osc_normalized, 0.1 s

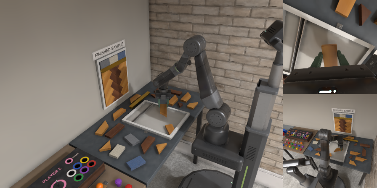R 472 -82 79, 0 -1 -100, -88 -47 1, 49. Base. Camera -152 1126 946, 49 -72 -49, -84 -54 -5

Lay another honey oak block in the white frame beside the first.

[-0.053, 0.157, 0.000, 0.000, 0.000, 0.075, 0.20, 0.000, 0.000, 0.000]
